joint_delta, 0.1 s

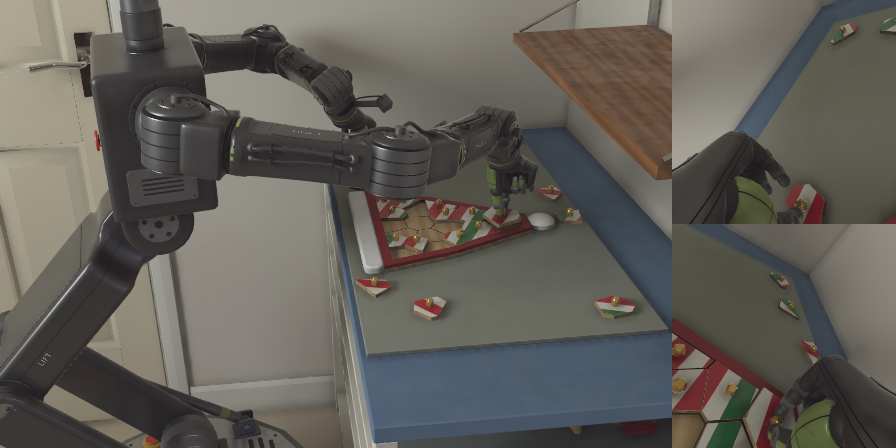R joints 82 25 -91 67 88 -46 -5, 626 -69 50, 0 0 -100, 69 72 0, 1, tips 15 34 124, 16 56 125, 7 45 62, -11 42 56, -22 42 51. L joints 76 43 -88 121 47 -111 123, 437 213 56, -1 0 -100, -63 -77 0, 12, tips 15 -28 124, 15 -66 126, 7 -43 74, -10 -41 66, -21 -39 60. Torso joints 345. Base. Camera -10 -1425 757, 20 87 -44, 97 -25 -4

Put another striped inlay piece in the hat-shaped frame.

R499497501496502499495499t501513496i502487495m500500500r500500500l501500501 L502500493500500504504499t500500500i501500500m500500500r500500500l500500500 B500500500
